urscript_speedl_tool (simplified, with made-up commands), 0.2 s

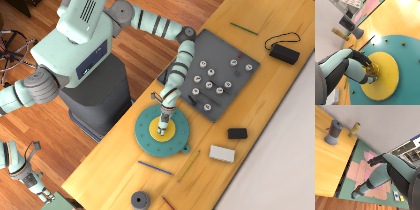R -387 936 83, 1 100 0, 54 -1 -84, 81, tips 13 -10 103, 18 89 104, 3 90 105. L 31 1142 368, 1 100 1, 20 -1 98, 33, tips 13 -16 104, 20 -62 105, 5 -62 105. Base. Camera 1198, 1 92 39, 100 -1 0

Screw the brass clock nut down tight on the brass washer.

right: speedl(in_tool([0.000, 0.000, 0.000, 0.00, 0.00, 0.00]), a=5)
right: rq_move(0)
right: set_thumb([0.000, 0.000, 0.000])
right: set_index([0.000, 0.000, 0.000])
right: set_middle([0.000, 0.000, 0.000])
left: speedl(in_tool([0.000, 0.000, 0.000, 0.00, 0.00, -1.96]), a=5)
left: rq_move(151)
left: set_thumb([0.000, 0.000, 0.000])
left: set_index([0.000, 0.000, 0.000])
left: set_middle([0.000, 0.000, 0.000])
set_base([0.000, 0.000, 0.00])
